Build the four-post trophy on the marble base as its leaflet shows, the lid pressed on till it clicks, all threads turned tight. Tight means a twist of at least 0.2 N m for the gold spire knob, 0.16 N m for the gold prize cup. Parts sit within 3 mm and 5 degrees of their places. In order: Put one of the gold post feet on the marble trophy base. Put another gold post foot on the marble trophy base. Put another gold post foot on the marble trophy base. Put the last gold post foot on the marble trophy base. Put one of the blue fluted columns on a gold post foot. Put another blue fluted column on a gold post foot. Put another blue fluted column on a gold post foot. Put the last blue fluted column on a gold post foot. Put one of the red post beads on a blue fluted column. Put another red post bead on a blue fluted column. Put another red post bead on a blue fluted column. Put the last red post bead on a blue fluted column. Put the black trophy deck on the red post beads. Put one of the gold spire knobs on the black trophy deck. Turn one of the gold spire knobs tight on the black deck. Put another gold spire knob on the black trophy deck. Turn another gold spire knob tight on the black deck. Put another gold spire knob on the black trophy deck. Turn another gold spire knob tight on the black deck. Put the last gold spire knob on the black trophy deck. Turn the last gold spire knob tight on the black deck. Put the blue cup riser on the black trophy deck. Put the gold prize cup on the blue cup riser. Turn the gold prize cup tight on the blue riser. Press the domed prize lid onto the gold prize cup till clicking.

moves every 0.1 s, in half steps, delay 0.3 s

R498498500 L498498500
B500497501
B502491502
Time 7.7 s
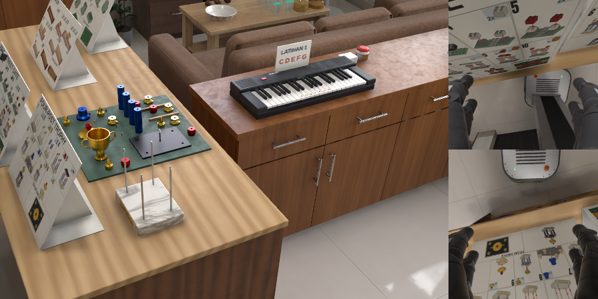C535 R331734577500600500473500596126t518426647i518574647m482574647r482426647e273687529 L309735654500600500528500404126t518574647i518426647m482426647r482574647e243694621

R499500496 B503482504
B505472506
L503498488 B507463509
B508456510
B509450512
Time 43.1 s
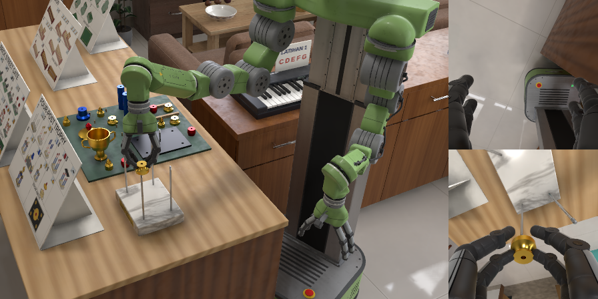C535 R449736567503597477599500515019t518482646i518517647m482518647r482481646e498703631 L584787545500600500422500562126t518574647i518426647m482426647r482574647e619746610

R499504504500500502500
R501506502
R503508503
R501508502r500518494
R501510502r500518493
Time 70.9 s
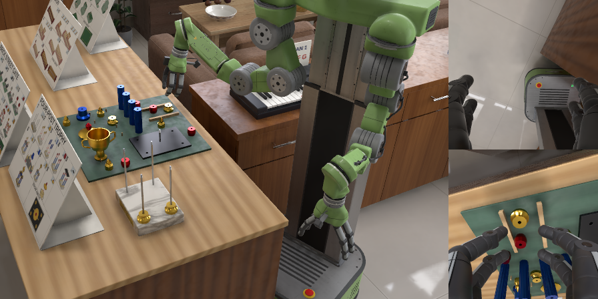C535 R457771730478597493528500404039t518472647i518528647m482528647r482472646e528734688 L584787546500600500422500562126t518574647i518426647m482426647r482574647e619745610

hold
hold
hold
hold
hold
hold
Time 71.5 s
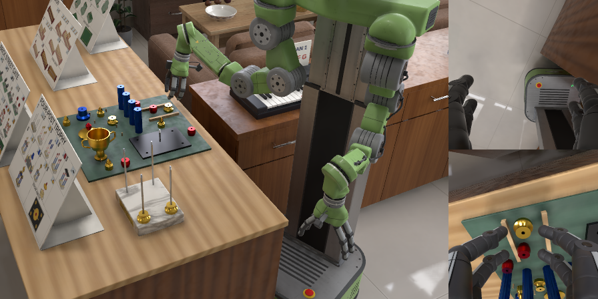C535 R457774731478597494528500404039t518472647i518528647m482528647r482472646e528734688 L584787546500600500422500562126t518574647i518426647m482426647r482574647e619745610

R502522500
R502544500t500502500i500498500m500498500r500502500
R502548500t500504499i500495499m500495499r500505499
R502544500500500500500t500501500i500498500m500498500r500502500
R502536500
R502526500
R502514500i500501500m500501500
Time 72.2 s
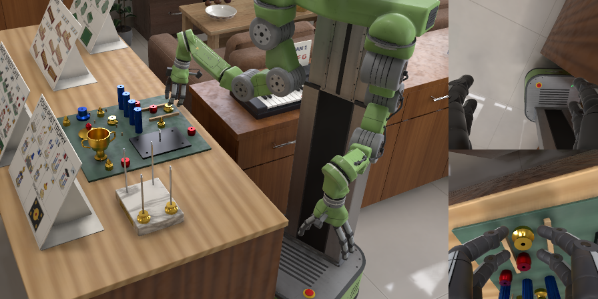C535 R457784731479597494528500404034t518475646i518525646m482525646r482475646e529738687 L584787546500600500422500562126t518574647i518426647m482426647r482574647e619745610

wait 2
Rt500503500i500498500m500497500r500502500
Rt500505500i500496500m500495500r500504500
Rt500505500r500504500
Rt500505500i500496500m500495500r500504500
Rt500504500i500496500m500495500r500504500
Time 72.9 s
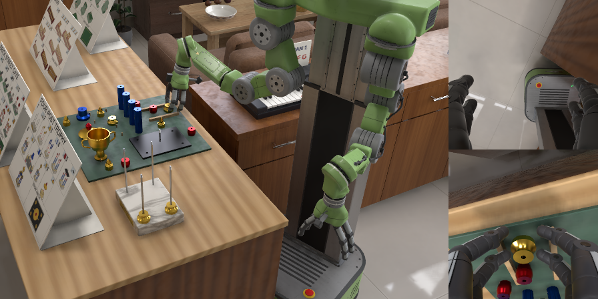C535 R457788731478597494528500404034t518475647i518525646m482525646r482475646e529740687 L584787546500600500422500562126t518574647i518426647m482426647r482574647e619745610

Ri500496500r500504500
Rt500503499i500496499m500495499r500504499
Rt500507497i500491496m500489495r500511496
Rt500511495i500485493m500482492r500518493
Rt500510496i500486494m500481492r500519493
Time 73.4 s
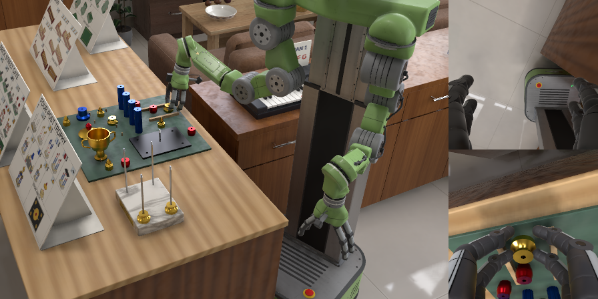C535 R457788731478597494528500404021t518482647i518519646m482520647r482479647e529740687 L584787546500600500422500562126t518574647i518426647m482426647r482574647e619745610

Ri500491497
Rt500491504i500511506m500499501r500503501
hold
hold
Rr500505499
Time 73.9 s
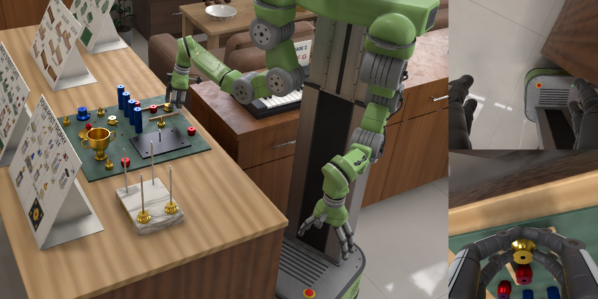C535 R457788731478597494528500404000t518492642i518506641m482518646r482480646e529740687 L584787546500600500422500562126t518574647i518426647m482426647r482574647e619745610

R502496500m500496500r500505499
R502478500r500506499
R500456498m500494499
R497434495500494500500r500506498
R489420487500488498500m500493498
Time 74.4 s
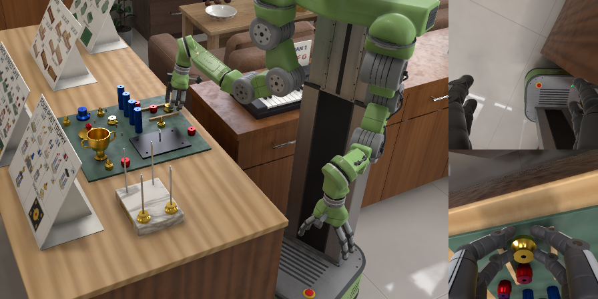C535 R458787731478597494528500404018t518483646i518517647m482521648r482480647e529739687 L584787546500600500422500562126t518574647i518426647m482426647r482574647e619745610

R471422465501482496500m500493498
R456432441503476497500m500492497r500506498
R447444426502472499500e464480498
R441454420500470498500m500491497r500507498
R441458417500470498500m500491497r500508497
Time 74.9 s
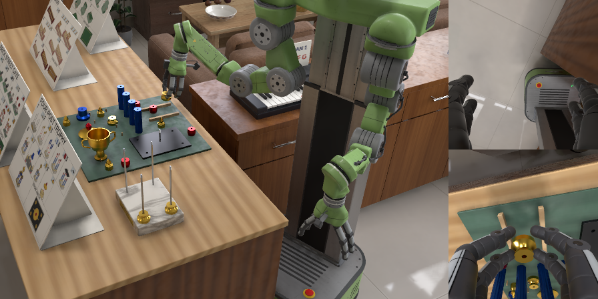C535 R453768726480598493538501407018t518483646i518517647m482520648r482481647e524731688 L584787546500600500422500562126t518574647i518426647m482426647r482574647e619745610

R446458415500470498500
R451460412500470498500
R455460410500470500500m500490496r500509497
R460462407498470500500
R465462405498470500500m500490496
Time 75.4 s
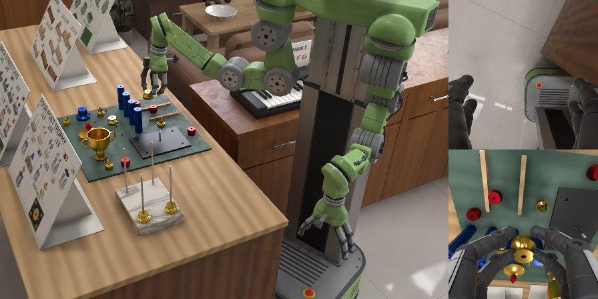C535 R437756703486598490562501422018t518483646i518517647m482520647r482481647e512723685 L583787546500600500422500562126t518574647i518426647m482426647r482574647e619746610

R469462404500470500500r500510497
R474464401498470500500m500489496
R480468399498470501500
R485468398498470501500r500511496
R489468397498470501500
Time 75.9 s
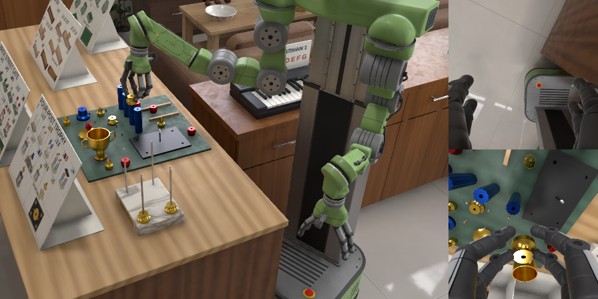C535 R427746676491599487582500443018t518483646i518517647m482519647r482480647e502714677 L583787545500600500422500562126t518574647i518426647m482426647r482574647e619746610

R495470396498470501500m500488496r500512496
R502474396496470501500
R504476394496470501500r500512496
R510476396496472501500
R516478397496472501500m500487496r500513496e492474457 Le500502500
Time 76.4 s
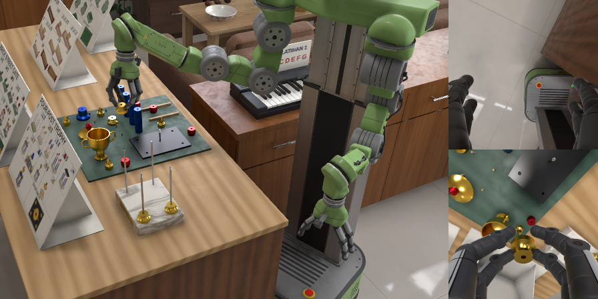C535 R423739647495599484595499468018t518483646i518517647m482519647r482481647e496707667 L583787545500600500422500562126t518574647i518426647m482426647r482574647e619746610

R520480396496472501500e494474455 Le500504500
R523480394495472503500
R522484396495472503500r500514495
R521490402496474501500m500486496
R517508426496480501500
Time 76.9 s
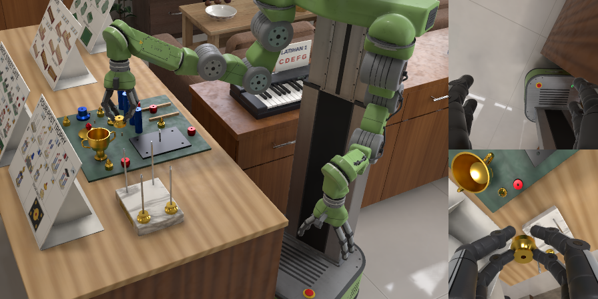C535 R426733618500598480600499496018t518483646i518517647m482519647r482481647e493701654 L583787545500600500422500562126t518574647i518426647m482426647r482574647e619746610

R513524454498488501500r500515495
R506520481498494501500m500485495
hold
R501498502r500515495
hold
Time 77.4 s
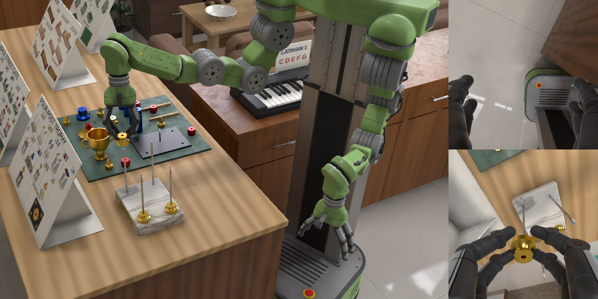C535 R431735597503598479599500515018t518483646i518517647m482519647r482481647e491702646 L583787545500600500422500562126t518574647i518426647m482426647r482574647e619746610

Rm500484495r500516495
hold
R504500501
R503502503m500483494
R503504503498500500500r500517494
R502504500
